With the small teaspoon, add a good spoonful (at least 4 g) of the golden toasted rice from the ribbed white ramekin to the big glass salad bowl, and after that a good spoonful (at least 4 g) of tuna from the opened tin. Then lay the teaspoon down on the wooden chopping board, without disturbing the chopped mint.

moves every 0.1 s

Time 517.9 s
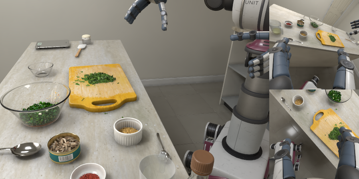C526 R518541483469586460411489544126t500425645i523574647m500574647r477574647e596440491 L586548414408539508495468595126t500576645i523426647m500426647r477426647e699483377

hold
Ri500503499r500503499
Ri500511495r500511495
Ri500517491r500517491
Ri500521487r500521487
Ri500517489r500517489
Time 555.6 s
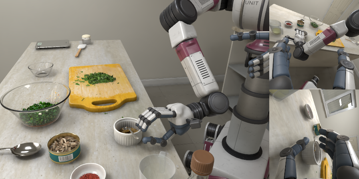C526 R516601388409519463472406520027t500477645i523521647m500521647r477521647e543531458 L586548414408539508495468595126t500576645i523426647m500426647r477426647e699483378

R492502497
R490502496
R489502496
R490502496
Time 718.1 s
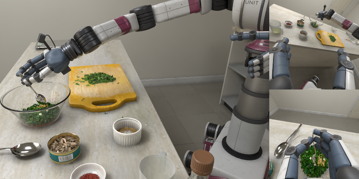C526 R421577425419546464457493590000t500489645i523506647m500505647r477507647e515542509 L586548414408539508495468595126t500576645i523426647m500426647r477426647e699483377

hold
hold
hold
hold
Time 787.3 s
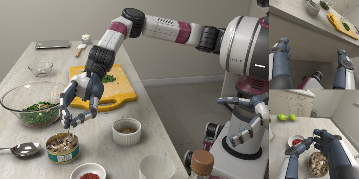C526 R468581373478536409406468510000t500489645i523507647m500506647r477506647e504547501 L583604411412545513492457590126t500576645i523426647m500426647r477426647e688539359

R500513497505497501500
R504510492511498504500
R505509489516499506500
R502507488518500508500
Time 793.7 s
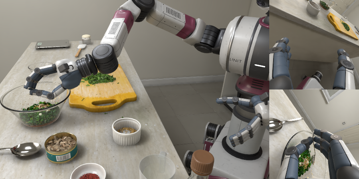C526 R431578411409532473459420543000t500489645i523507647m500506647r477506646e511528495 L583604411412545513492457590126t500576645i523426647m500426647r477426647e688539359

R493499509485505491500
R492499510484506491500
R492498510484506492500
R492499510485506492500
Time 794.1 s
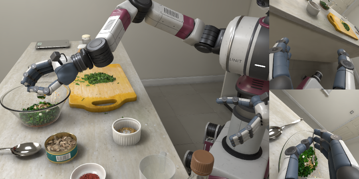C526 R428577415412538472454438563000t500489645i523507647m500506647r477506647e509530501 L583604411412545513492457590126t500576645i523426647m500426647r477426647e688539359

R492498510485506492500
R492499510484507492500
R492498509484506492500
R492499510485506491500
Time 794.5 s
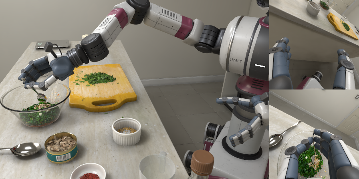C526 R424577419414542471454460579000t500489645i523507647m500506647r477506647e507532506 L583604411412545513492457590126t500576645i523426647m500426647r477426647e688539359

R492498510485506491500
R492499510485506492500
R493499508487505493500
R495500506490504495500
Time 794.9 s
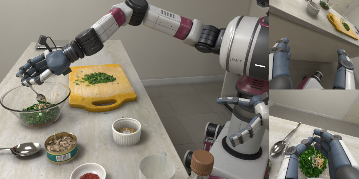C526 R421576423417546469458484589000t500489645i523507647m500506647r477506647e506535510 L583604411412545513492457590126t500576645i523426647m500426647r477426647e688539359

R497499503
R499499501499501499500
hold
R500500500
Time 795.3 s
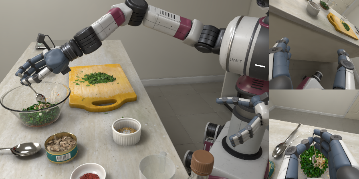C526 R421576424417547469459489591000t500489645i523507647m500506647r477506647e506535511 L583604411412545513492457590126t500576645i523426647m500426647r477426647e688539359

hold
hold
R505491495502498502500
R510480489504495503500
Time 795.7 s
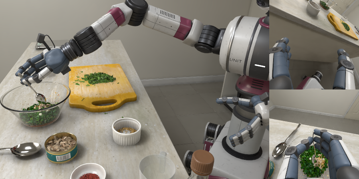C526 R421575423417546468459487590000t500489645i523507647m500506647r477506647e506535511 L583604411412545513491457590126t500576645i523426647m500426647r477426647e688539359

R516469483506491504500
R520465479508489506500
R522469475510487507500e506486495
R523477473511486507500e505489493
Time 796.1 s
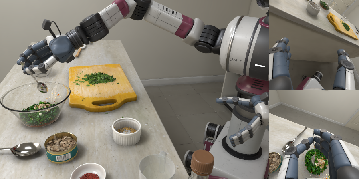C526 R429562415419543461447474581000t500489645i523507647m500506647r477506647e509528509 L583604411412545513492457590126t500576645i523426647m500426647r477426647e688539359

R524488472511486508500
R525496472511486508500
R525503472511486508500
R525507472511486507500
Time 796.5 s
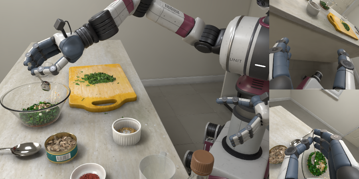C526 R439559402423541452437455563000t500489645i523507647m500506647r477506647e511525505 L583604411412545513491457590126t500576645i523426647m500426647r477426647e688539359

R525509472511485507500
R524508472511485508500
R524509473511486508500
R525510472511486507500
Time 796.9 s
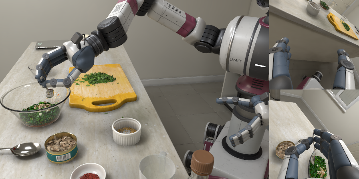C526 R450563390429541443432439540000t500489645i523507647m500506647r477506647e513522499 L583604411412545513491457590126t500576645i523426647m500426647r477426647e688539359

R525513472511486507500
R524516473511486507500
R523520474510486507500e503502482
R522523474510487507500e503505480
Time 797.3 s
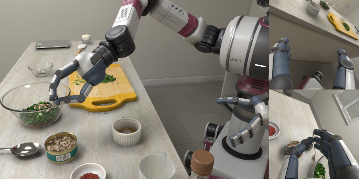C526 R461570379437544436433427516000t500489645i523507647m500506647r477506647e515521490 L583604411412545513491457590126t500576645i523426647m500426647r477426647e688539359

R522524475510487507500
R520526477509488506500
R515526483506491505500
R510527490504494503500
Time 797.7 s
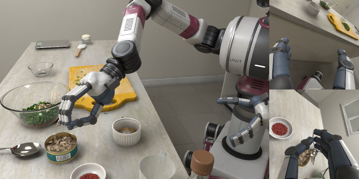C526 R469580369443547432440420496000t500489645i523507647m500506647r477506647e516524482 L583604411412545513491457590126t500576645i523426647m500426647r477426647e688539359

R505523495
R501517498501499500500
R500509500
hold
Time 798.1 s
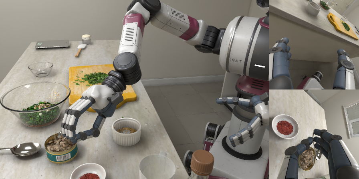C526 R470588368445548432441420492000t500489645i523507647m500506647r477506647e515528479 L583604411412545513491457590126t500576645i523426647m500426647r477426647e688539359

hold
hold
R500500501500499496500
R500500503500497492500
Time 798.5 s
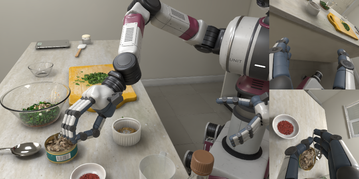C526 R470588368445548431440420492000t500489645i523507647m500506647r477506647e515528480 L583604411412545513491457590126t500576645i523426647m500426647r477426647e688539359

R501500504500494488500
R501500505500493485500e507486500
R501499504500493486500e503492504
R501498503499493488500
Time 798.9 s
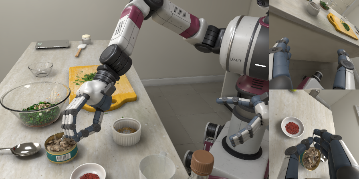C526 R471588369460557428428432487000t500489645i523507647m500506647r477506647e517523481 L583604411412545513492457590126t500576645i523426647m500426647r477426647e688539359

R501502503500493489500
R501504503501493490500
R503507503502493492500
R502511497504498501500
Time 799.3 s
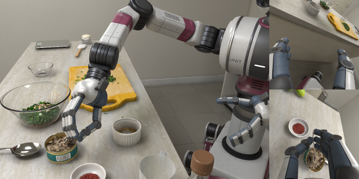C526 R472590371478562425419445478000t500489645i523507647m500506647r477506647e509535488 L583604411412545513492457590126t500576645i523426647m500426647r477426647e688539359

R498514492506504510500
R496513490506507516500
R493512492504507517500e539465452
R490509494502506515500e534477458
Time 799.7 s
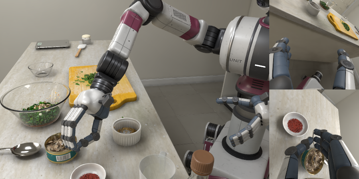C526 R470596367461562432429433479000t500489645i523507647m500506647r477506647e519526474 L583604411412545513492457590126t500576645i523426647m500426647r477426647e688539359

R491507494501505512500e515497478
R490508494500505511500e495515493
R488505492497506513500e488522500
R489503493496506513500e489523499
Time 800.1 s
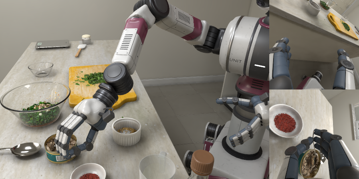C526 R465599365446554435441421484000t500489645i523507647m500506647r477506646e521529468 L583604411412545513491457590126t500576645i523426647m500426647r477426647e688539359

R494501495497503508500i500494497m500499500r500498499e493516498
R497501499499502505500e496509500
R500502501498503509500
R502503500496505514500
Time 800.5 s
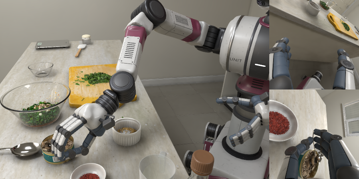C526 R463599364437544437450414490000t500489644i523507647m500506647r477506647e518534468 L583604411412545513492457590126t500576645i523426647m500426647r477426647e688539359

R503500500495506516500
R504496501495506517500
R506493502498505518500
R507494502502503518500
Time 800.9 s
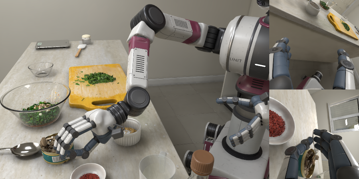C526 R465597364423524440472404498000t500489644i523507646m500506647r477507647e519539464 L583604411412545513491457590126t500576645i523426647m500426647r477426647e688539359

R507494502505502518500
R507495502507502517500
R506494501508502516500
R505495501510501514500
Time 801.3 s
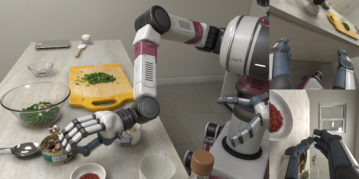C526 R467595365418510443493401491000t500489644i523507646m500506647r477507647e523538459 L583604411412545513491457590126t500576645i523426647m500426647r477426647e688539359

R505495501509500512500
R504496501506500509500
R502498501503501505500
hold
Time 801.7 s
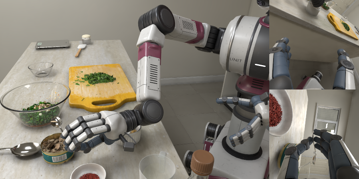C526 R469592366417503445510402480000t500489644i523507646m500506647r477507647e526537456 L583604411412545513491457590126t500576645i523426647m500426647r477426647e688539359

Ri500496498r500496498
hold
hold
hold
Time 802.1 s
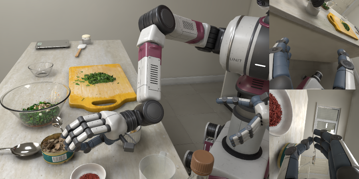C526 R469592366417503445510402480000t500489644i523507646m500506647r477507646e526537456 L583604411412545513491457590126t500576645i523426647m500426647r477426647e688539359

hold
hold
R499499500500499495500
R498498500500499491500
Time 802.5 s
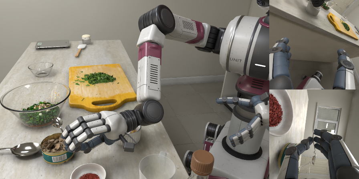C526 R469593366417504445509402480000t500489644i523507646m500506647r477507646e525537457 L583604411412545513491457590126t500576645i523426647m500426647r477426647e688539359

R498497500500500486500
R497498500500500483500
R497497499499499481500
R497497499499499481500e492491517
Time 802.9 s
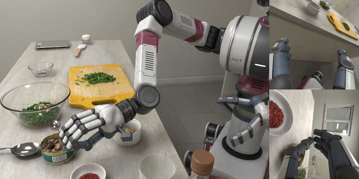C526 R468592365421524444485403481000t500489644i523507646m500506647r477507646e523532462 L583604411412545513492457590126t500576645i523426647m500426647r477426647e688539359

R497496499499500481500
R496497500499500481500
R496496499499499481500
R496497500500499481500
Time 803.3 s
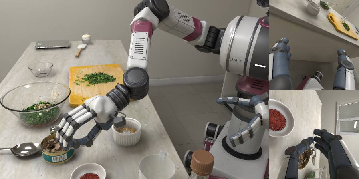C526 R467591365430544443459411482000t500489644i523507646m500506647r477507646e521528467 L583604411412545513492457590126t500576645i523426647m500426647r477426647e688539359

R497497500500499481500
R497497499499500481500
R496497499499500481500
R496497499499500481500
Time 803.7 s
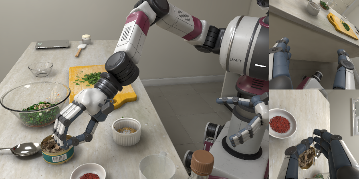C526 R465590365445560442436425483000t500489644i523507646m500506647r477507646e521527469 L583604411412545513492457590126t500576645i523426647m500426647r477426647e688539359

R496498500499499481500
R496500500500499481500
R494505500502497484500
R493511500503495488500
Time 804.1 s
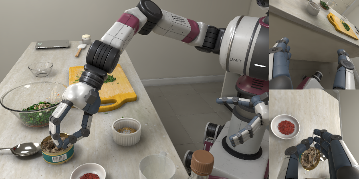C526 R464590364463573442419444481000t500489644i523507646m500506647r477507646e516536471 L583604411412545513491457590126t500576645i523426647m500426647r477426647e688539359

R494512501
R494510501500499498500
R496507500500500501500i500496499m500498499
R497507500500501503500
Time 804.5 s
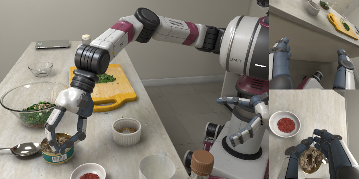C526 R461595365469575442417449478000t500489644i523507646m500506647r477507646e515542469 L583604411412545513492457590126t500576645i523426647m500426647r477426647e688539359

R498505499500502504500
R499503500500502503500
R499501500
R500502500500500501500
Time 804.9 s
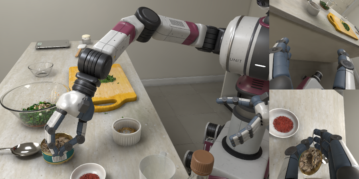C526 R461596365465574443419446480000t500489644i523507647m500506647r477507646e515541469 L583604411412545513492457590126t500576645i523426647m500426647r477426647e688539359

hold
hold
hold
hold
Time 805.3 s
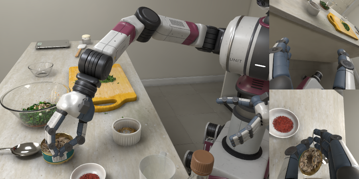C526 R461596365464574443419445480000t500489644i523507647m500506647r477507646e515541469 L583604411412545513491457590126t500576645i523426647m500426647r477426647e688539359

hold
hold
hold
hold
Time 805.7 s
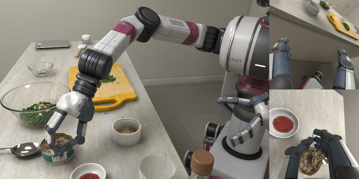C526 R461596365464574443419445480000t500489644i523507647m500506647r477507646e515541469 L583604411412545513491457590126t500576645i523426647m500426647r477426647e688539359

hold
hold
hold
hold
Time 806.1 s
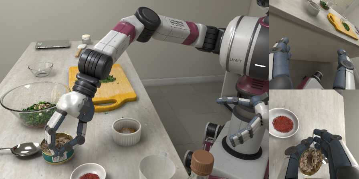C526 R461597365464574443419445480000t500489644i523507647m500506647r477507646e515541469 L583604411412545513491457590126t500576645i523426647m500426647r477426647e688539359

hold
hold
hold
hold
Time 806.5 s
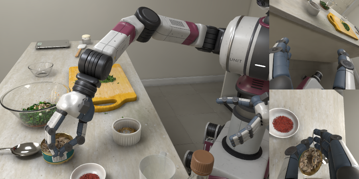C526 R461597365464574443419445480000t500489644i523507647m500506647r477507646e515541469 L583604411412545513491457590126t500576645i523426647m500426647r477426647e688539359

hold
hold
hold
hold
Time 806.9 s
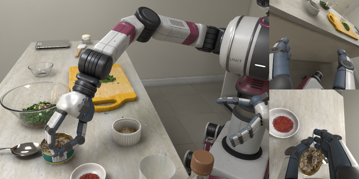C526 R461597365464574443419445480000t500489644i523507647m500506647r477507646e515541469 L583604411412545513491457590126t500576645i523426647m500426647r477426647e688539359

hold
hold
hold
hold
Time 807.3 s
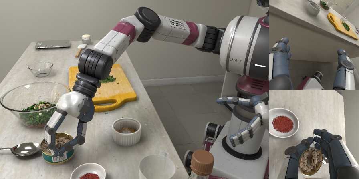C526 R461597365464574443419445480000t500489644i523507647m500506647r477507646e515541469 L583604411412545513491457590126t500576645i523426647m500426647r477426647e688539359

hold
hold
hold
hold
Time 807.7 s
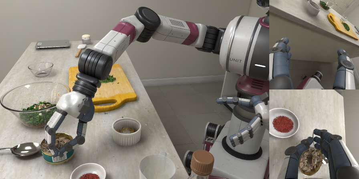C526 R461597365464574443419445480000t500489644i523507647m500506647r477507646e515541469 L583604411412545513491457590126t500576645i523426647m500426647r477426647e688539359

hold
hold
hold
Ri500495498r500497500
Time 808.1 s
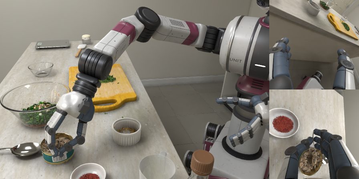C526 R461596365464574443419445480000t500489644i523507647m500506647r477507646e515541469 L583604411412545513491457590126t500576645i523426647m500426647r477426647e688539359

hold
hold
hold
hold
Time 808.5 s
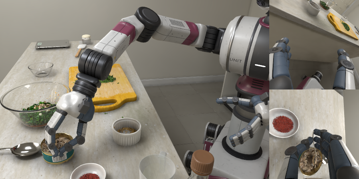C526 R461596365464574443419445480000t500489644i523507647m500506647r477507647e515541469 L583604411412545513491457590126t500576645i523426647m500426647r477426647e688539359

hold
hold
hold
hold
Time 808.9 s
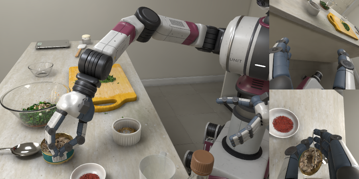C526 R461596365464574443419445480000t500489644i523507647m500506647r477507647e515541469 L583604411412545513491457590126t500576645i523426647m500426647r477426647e688539359

hold
hold
hold
Rr500496498
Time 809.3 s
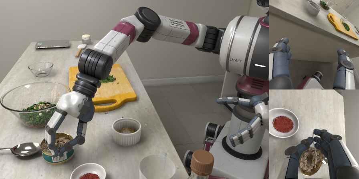C526 R461596365464574443419445480000t500489644i523507647m500506647r477507647e515541469 L583604411412545513491457590126t500576645i523426647m500426647r477426647e688539359

hold
hold
hold
hold
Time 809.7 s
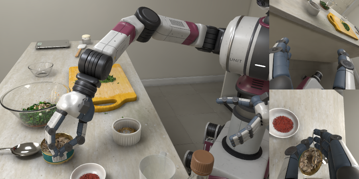C526 R461596365464574443419445480000t500489644i523507647m500506647r477506647e515541469 L583604411412545513491457590126t500576645i523426647m500426647r477426647e688539359

hold
hold
hold
hold
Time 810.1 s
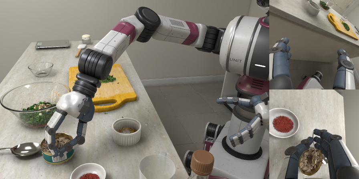C526 R461596365464574443419445480000t500489644i523507647m500506647r477506647e515541469 L583604411412545513491457590126t500576645i523426647m500426647r477426647e688539359

hold
hold
hold
hold
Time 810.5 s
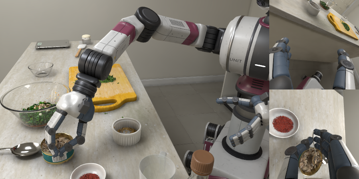C526 R461596365464574443419445480000t500489644i523507647m500506647r477506647e515541469 L583604411412545513491457590126t500576645i523426647m500426647r477426647e688539359

hold
hold
hold
hold
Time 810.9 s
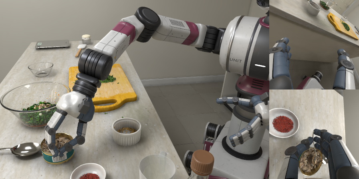C526 R461596365464574443419445480000t500489644i523507647m500506647r477506647e515541469 L583604411412545513491457590126t500576645i523426647m500426647r477426647e688539359

hold
hold
hold
hold
